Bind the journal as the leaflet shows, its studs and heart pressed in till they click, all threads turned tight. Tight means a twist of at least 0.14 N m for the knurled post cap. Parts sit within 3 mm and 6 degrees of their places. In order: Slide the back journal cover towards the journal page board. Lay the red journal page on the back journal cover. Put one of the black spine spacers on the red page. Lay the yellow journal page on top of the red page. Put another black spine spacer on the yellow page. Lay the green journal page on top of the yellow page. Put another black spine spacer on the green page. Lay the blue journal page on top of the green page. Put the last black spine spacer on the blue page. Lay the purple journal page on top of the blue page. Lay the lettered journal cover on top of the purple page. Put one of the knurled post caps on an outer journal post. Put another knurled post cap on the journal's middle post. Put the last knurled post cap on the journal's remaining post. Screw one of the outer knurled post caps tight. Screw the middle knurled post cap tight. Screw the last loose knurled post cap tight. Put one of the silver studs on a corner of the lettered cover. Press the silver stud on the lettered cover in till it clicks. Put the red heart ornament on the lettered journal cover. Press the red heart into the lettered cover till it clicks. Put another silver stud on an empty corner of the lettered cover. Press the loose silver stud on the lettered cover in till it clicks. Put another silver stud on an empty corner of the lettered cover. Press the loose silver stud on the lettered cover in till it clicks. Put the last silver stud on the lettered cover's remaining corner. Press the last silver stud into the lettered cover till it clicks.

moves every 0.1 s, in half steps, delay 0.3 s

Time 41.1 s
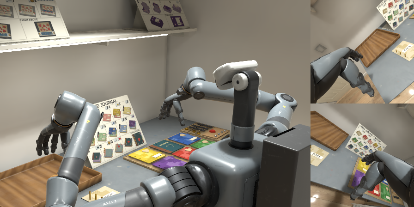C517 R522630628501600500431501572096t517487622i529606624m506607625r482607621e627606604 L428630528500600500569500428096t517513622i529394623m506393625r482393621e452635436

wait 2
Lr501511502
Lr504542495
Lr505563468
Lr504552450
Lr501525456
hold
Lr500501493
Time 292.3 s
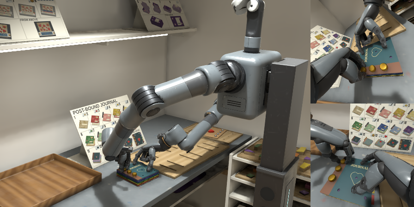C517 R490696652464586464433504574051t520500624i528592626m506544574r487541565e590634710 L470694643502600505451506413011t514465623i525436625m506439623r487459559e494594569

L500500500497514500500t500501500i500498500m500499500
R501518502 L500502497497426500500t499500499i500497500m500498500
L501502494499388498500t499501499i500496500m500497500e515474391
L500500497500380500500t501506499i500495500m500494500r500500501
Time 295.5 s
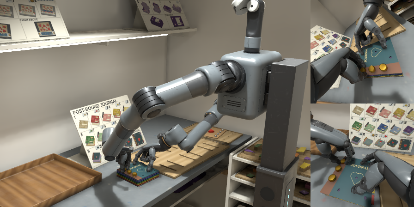C517 R491696652465586463433504574051t520500624i528592625m506544574r487541565e590634710 L471695643502600505451506413010t517465622i525438624m506439623r487459564e494596568

L500500500497510500500t500502500i500498500m500498500
L499500498498426501500t500501500i500497501
L499500496501386502500t499501500i500497501m500497501
L498500497501380502500t500503500i500496500m500497500
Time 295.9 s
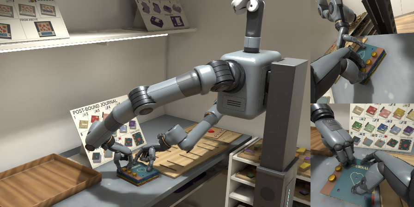C517 R490696652464586463433504574052t520499624i528592626m506544574r487541565e590634710 L471695643505600502405505469015t517469623i525438623m506438623r487459565e491598585

L497502502500378500500t500502500m500497500
L496504505501378502500t501498501i500502501m500499501r500500502
L497506502501378502500i500501501m500498501
L497506500501402502500i500502501
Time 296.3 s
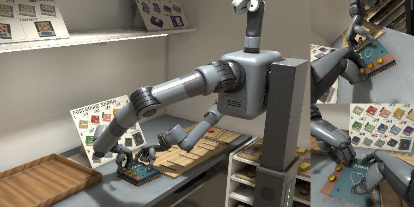C517 R491696652465586463433504574051t520500624i528593625m506544574r487541565e590634710 L471695643502600504457505410020t516471623i525435624m506434624r487459565e496594562

L499508498500486500500t503492498i500502499m500503499
L498508501500572500500t506478492i499509497m500510496r500500497
L497506500500612500500t507467486i499515495m500516494
L497506500500618497500i499514495m500512495r500500497
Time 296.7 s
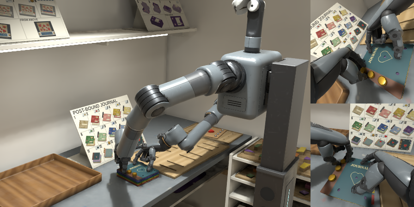C517 R491696652465586463433504574051t520500624i528593625m506544574r487541565e589634710 L471694643499600505528505404020t513471624i525436625m506432624r487459567e500590555

L497506500500620497500t505473488i499514495r500500497
L497504500499610498500t505475489r500500497
L500504500497566500500t504476490m500509497r500500497
L502504499497522500500t504478491i499513496m500508497r500500497
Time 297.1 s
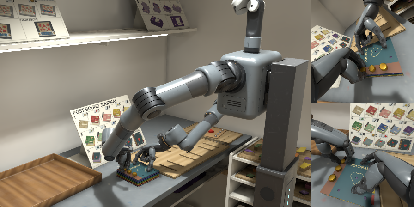C517 R491696652465586463433504574052t520500624i528592625m506544574r487541565e590634710 L470695643502600505461505408010t515465622i525437624m506439622r487459564e496595563

Lt504479492i499511497m500506498
L500504497t504481493i499510497r500499497
L500504497500490500500t503487496i499507498m500504498r500500499
L503504498498446501500t501496499i500502499m500502499r500500501e509480446
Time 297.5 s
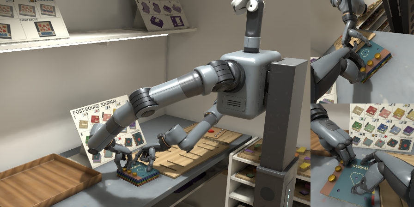C517 R490696652464586464433504574052t520499624i528592626m506544574r487541565e590634710 L470695643504600503421505440010t515465622i525438624m506439623r487459560e493598577

L505504496498402501500t500501500i500499500m500499500
L505502496500384500500i500498500
L502502499500380500500t504497500m500499501r500501507
L498504501501378502500t504488497i500503499m500505499r500500505
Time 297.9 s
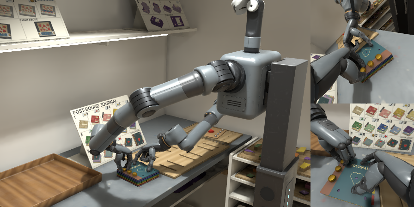C517 R490696652464586463433504574052t520499624i528592626m506544574r487541565e590634710 L471695643503600504439505421012t513467623i525438624m506438623r487459559e495595567

L496506501501400502500t505478493i499509498m500511496r500500501
L500506500500486500500t507470488i499513496m500512495r500500497
L500506500500572500500t509473489r500500497
L500508500500610497500t508482494i499509498m500505498r500500497
